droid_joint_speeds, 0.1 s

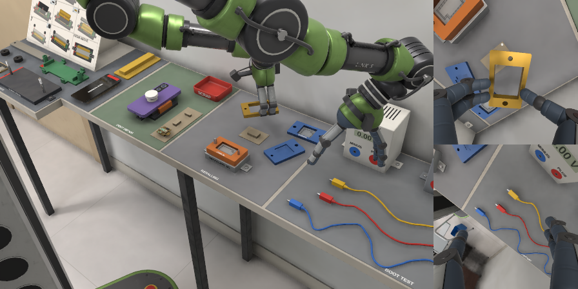R joints 4 45 24 11 -115 17, 581 -238 133, -14 1 -99, 93 -34 -14, 126, tips 0 -75 146, 12 74 147, -12 74 147. L joints -24 22 56 -40 -83 -78, 565 80 75, 1 -1 -100, 33 94 -1, 43, tips 0 30 129, 12 -30 131, -12 -30 131. Torso joints 825. Base. Camera 52 -788 807, 30 70 -65, 89 -44 -7

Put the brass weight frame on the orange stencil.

[0.00, 0.00, -0.01, 0.00, 0.00, 0.00, 0.00, 0.000, 0.000, 0.000, 0.000, 0.000, 0.000, 0.000, 0.000, 0.000, 0.00, 0.18, -0.31, 0.53, -0.74, 1.34, 0.78, 0.000, 0.000, 0.000, 0.000, 0.000, 0.000, 0.000, 0.000, 0.000, 0.000, 0.000, 0.000, 0.00]
